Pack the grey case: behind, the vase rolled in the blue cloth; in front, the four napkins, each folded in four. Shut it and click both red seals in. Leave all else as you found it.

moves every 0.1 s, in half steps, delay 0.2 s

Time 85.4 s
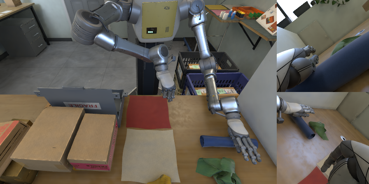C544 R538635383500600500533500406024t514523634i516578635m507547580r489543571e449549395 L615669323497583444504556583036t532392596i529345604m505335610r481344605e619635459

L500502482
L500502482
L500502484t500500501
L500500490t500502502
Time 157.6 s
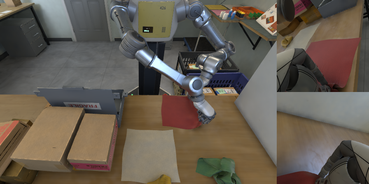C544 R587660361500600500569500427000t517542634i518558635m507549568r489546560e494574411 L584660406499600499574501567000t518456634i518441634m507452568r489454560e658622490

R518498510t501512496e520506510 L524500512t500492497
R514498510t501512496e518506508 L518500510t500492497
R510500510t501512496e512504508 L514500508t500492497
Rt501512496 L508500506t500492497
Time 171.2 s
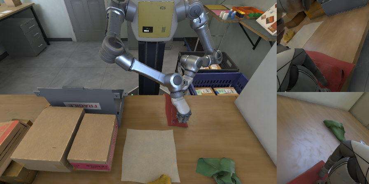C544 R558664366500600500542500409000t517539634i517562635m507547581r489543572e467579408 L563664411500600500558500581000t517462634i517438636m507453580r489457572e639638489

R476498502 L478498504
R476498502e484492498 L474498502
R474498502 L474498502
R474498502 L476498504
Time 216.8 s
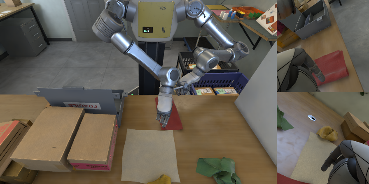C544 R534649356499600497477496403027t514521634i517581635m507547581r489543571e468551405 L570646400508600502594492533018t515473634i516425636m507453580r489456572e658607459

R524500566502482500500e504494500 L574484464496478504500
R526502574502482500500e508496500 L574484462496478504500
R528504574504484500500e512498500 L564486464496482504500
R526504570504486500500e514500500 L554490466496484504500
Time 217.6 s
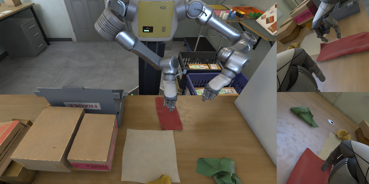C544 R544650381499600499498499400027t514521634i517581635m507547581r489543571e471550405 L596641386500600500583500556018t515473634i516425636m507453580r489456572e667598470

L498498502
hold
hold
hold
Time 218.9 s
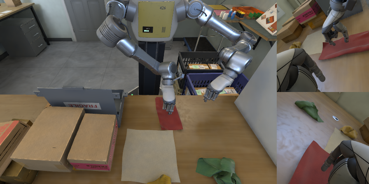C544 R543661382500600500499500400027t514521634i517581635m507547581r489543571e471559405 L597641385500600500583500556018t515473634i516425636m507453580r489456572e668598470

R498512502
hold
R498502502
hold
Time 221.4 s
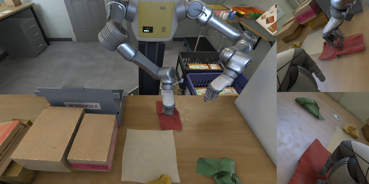C544 R543665378500600499500499400000t517540632i518562634m507548570r489546562e472561406 L597641385500600500583500556018t515473634i516425636m507453580r489456572e668598470

Rm499500503r500499503
Rm500500502r500499502
Rt499496501i499503501m500500502r500499503
Ri499504501m500500506r500499505
Rt499500500i500499500m500500504r500500503
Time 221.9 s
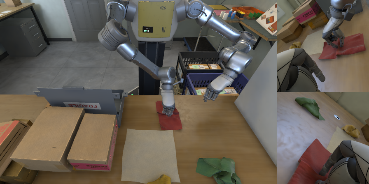C544 R543665378500600499500499400000t517539633i517563634m507547575r489544567e472561406 L597641385500600500583500556018t515473634i516425636m507453580r489456572e668598470

Rt500505499i501495499m500501500r500501499
Rt500508498i501492498m500500496r500500497
R498500504t500507498r500500497
Rt500506498m500500497r500500497
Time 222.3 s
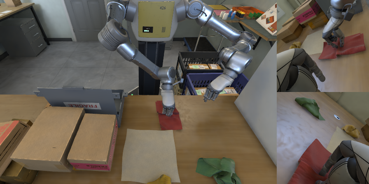C544 R543665378500600499500499400000t517540633i518561634m507547578r489544569e472561406 L597641385500600500583500556018t515473634i516425636m507453580r489456572e668598470

Rt500506499m500500497r500500497
Rt500505499i501495499m500500497r500500497
R500498502t500506498i501495498m500500497r500501497
Rt500506498i501494498m500500497r500501497
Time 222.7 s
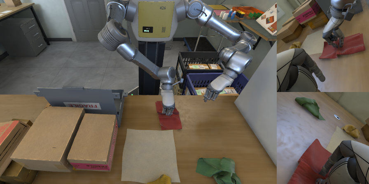C544 R543665378500600499500499400000t517542632i518560634m507547573r489544565e472561406 L597641385500600500583500556018t515473634i516425636m507453580r489456572e668598470

Rt500507498i501494498m500500497r500501497
Rt500507498m500501497r500501498
Rt500507498
Rt500507498r500501499
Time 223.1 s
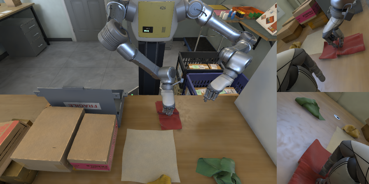C544 R543665378500600499500499400000t517543633i518560634m507547570r489545562e472561406 L597641385500600500583500556018t515473634i516425636m507453580r489456572e668598470

Rt500507498i501493498
Rt500507498
Rt500507498
R498496502t500507498
R498492502t500508498
R498484502t500508497i501492497
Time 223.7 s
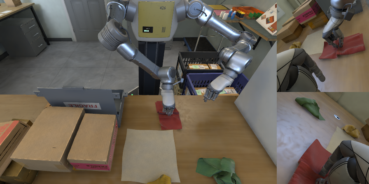C544 R543665379500600499500499400000t517543633i518560634m507548568r489546560e472561406 L597641385500600500583500556018t515473634i516425636m507453580r489456572e668598470

R498474502t500508497
R498464502t500508497
R498456502t500508497
R498450500t500508498e498458500
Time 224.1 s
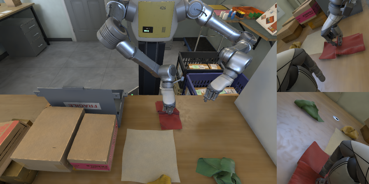C544 R543660379500600499499499400000t517543633i518560634m507548568r489546560e471557405 L597641385500600500583500556018t515473634i516425636m507453580r489456572e668598470

R498450502502498500500t500508498
R496444502502494500500t500508497
R494438502500492500500t500508497
R492436502500490500500t500508497e486446506
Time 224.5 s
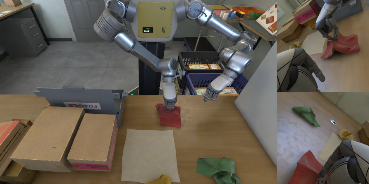C544 R543649379500600500501500400000t517543633i518560634m507548568r489546560e468548406 L597641385500600500583500556018t515473634i516425636m507453580r489456572e668598470

R492436502500490500500t500508497
R490440502500488500500t500508497
R488450502502486500500t500508497
R484458504502482500500t500508497
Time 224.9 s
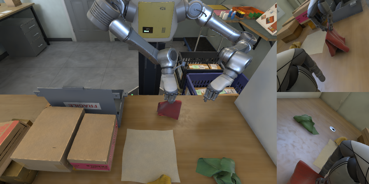C544 R542636379500600499509499400000t517543633i518560634m507548568r489546560e463537407 L597641385500600500583500556018t515473634i516425636m507453580r489456572e668599470

R478462504500474500500t500508497e462466510
R470466506500470500500t500508497
R464468506500470500500t500508497
R458470510500470500500t500508497
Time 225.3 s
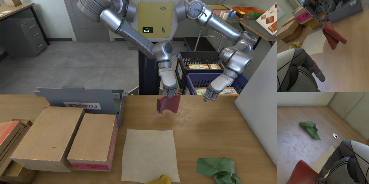C544 R537628379500600500527500404000t517543633i518560634m507548568r489546560e455529410 L597641385500600500583500556018t515473634i516425636m507453580r489456572e668598470

R452470510500470500500t500508497
R448474510502470500500t500508497
R446476510502470500500t500508497e436474528
R442478512500468500500t500508498e436474532
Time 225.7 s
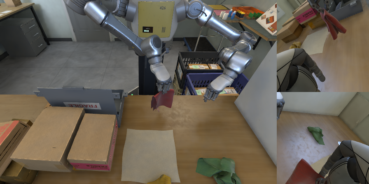C544 R528622381500600500548500412000t517543633i518560634m507548568r489546560e440524415 L597641385500600500583500556018t515473634i516425636m507453580r489456572e668598470

R442480512500468500500t500508498e438476534
R440484512502470500500t500508497e442478536
R440488512502470500500t500508497e450478536
R442490512500470500500t500508497e458478534
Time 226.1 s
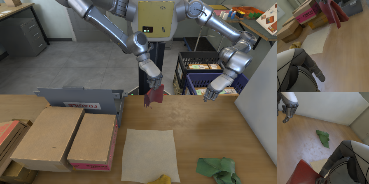C544 R516618384500600500567500426000t517544633i518560634m507548568r489546560e426519422 L597641385500600500583500556018t515473634i516425636m507453580r489456572e668598470

R442492512500470500500t500508497e466476532
R442494512502472500500t500508497e474474530
R440496510502472500500t500508497e482470528
R438496512502470500500t500508497e490466528
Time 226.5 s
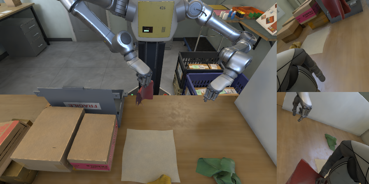C544 R503616386500600499582500443000t517543633i518560634m507548568r489546560e417514430 L597641385500600500583500556018t515473634i516425636m507453580r489456572e668598470

R436496512500470500500t500508497
R438496512500472500500t500508497
R442496512500474500500t500508497e494484516
R440496512502474500500t500508497e476506516
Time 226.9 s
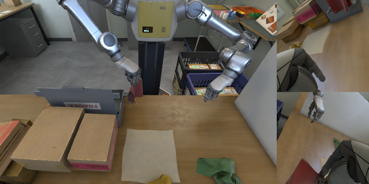C544 R490616388501600499593499462000t517543633i518560634m507548568r489546560e414507437 L597641385500600500583500556018t515473634i516425636m507453580r489456572e668598470

R430502514502472502500t500508497e468516518
R428502514502472502500t500508497e466518520
R434500514502474502500t500508497e468520518
R446498512502478502500t500508497e474520514
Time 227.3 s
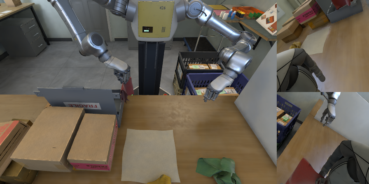C544 R476615391501600499598499482000t517543633i518560634m507548568r489546560e406509442 L597641385500600500583500556018t515473634i516425636m507453580r489456572e668598470

R460500508502484502500t500508497e482518508
R472500504502490502500t500508497e488514504
R486498502t500508497e498506498
Rt500508497
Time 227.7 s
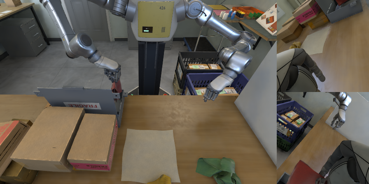C544 R467615393500600500600500495000t517543633i518560634m507548568r489546560e401513446 L597641385500600500583500556018t515473634i516425636m507453580r489456572e668598470

R502498502500500500500t500508497
R502498502t500508498
Rt500508498
Rt500508497
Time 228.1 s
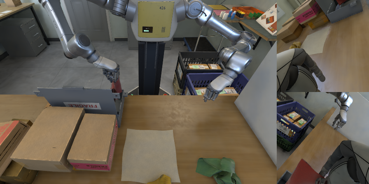C544 R467615393500600500600500496000t517543633i518560634m507548568r489546560e401513446 L597641385500600500583500556018t515473634i516425636m507453580r489456572e668598470

Rt500508497
Rt500507497
Rt500508497
Rt500508497
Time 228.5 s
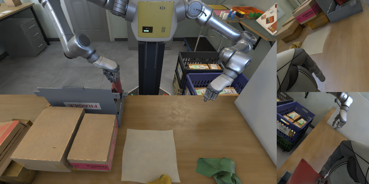C544 R467615393500600500600500496000t517544633i518560634m507548568r489546560e401513446 L597641385500600500583500556018t515473634i516425636m507453580r489456572e668598470

Rt500508497
Rt500508497
Rt500508497
Rt500508497
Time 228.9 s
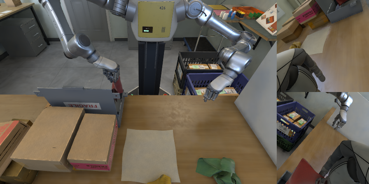C544 R467615393500600500600500496000t517544633i518560634m507548568r489546560e401513446 L597641385500600500583500556018t515473634i516425636m507453580r489456572e668598470

Rt500508497
Rt500508497
Rt500508497
Rt500508497
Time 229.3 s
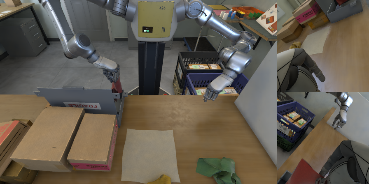C544 R467615393500600500600500496000t517543633i518560634m507548568r489546560e401513446 L597641385500600500583500556018t515473634i516425636m507453580r489456572e668598470

Rt500508497
Rt500508497
Rt500508497
Rt500508497
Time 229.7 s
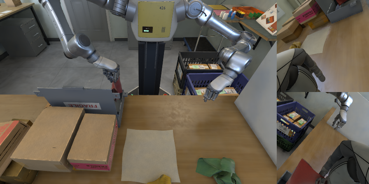C544 R467615393500600500600500496000t517543633i518560634m507548568r489546560e401513446 L597641385500600500583500556018t515473634i516425636m507453580r489456572e668598470

Rt500508497
Rt500508498
Rt500508498
Rt500508497
Rt500508497
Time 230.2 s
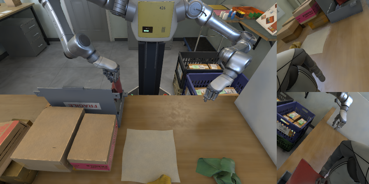C544 R467615393500600500600500496000t517544633i518560634m507548568r489546560e401513446 L597641385500600500583500556018t515473634i516425636m507453580r489456572e668598470

Rt500507497
Rt500508497
Rt500508497
Rt500508497
Rt500508497
Rt500508497
Rt500508497
Rt500508497
R498502502t500508497
R498512504t500508497
R498522504t500508497e494526490
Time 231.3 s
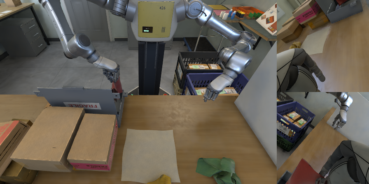C544 R466616393500600500600500496000t517544633i518560634m507548568r489546560e401513446 L597641385500600500583500556018t515473634i516425636m507453580r489456572e668598470

R496534504t500508497e486540490
R496542504t500508497e486546488
R498548504t500508497e488550486
R500548504t500508497e490550486
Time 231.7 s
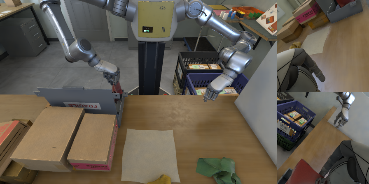C544 R466623393500600500600500496000t517543633i518560634m507548568r489546560e398520445 L597641385500600500583500556018t515473634i516425636m507453580r489456572e668598470

R502544504t500508497e490548488
R504540504t500508497e492548488
R508536502t500508497e498542486
R510532502t500508498
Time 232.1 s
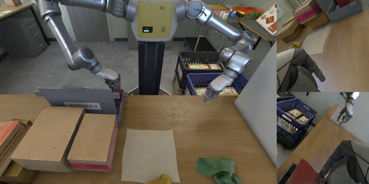C544 R466633394500600500600500496000t517543633i518560634m507548568r489546560e396530442 L597641385500600500583500556018t515473634i516425636m507453580r489456572e668598470

R508528502t500508498
R502524502t500508497
R490520502t500508497
R480516502t500507497
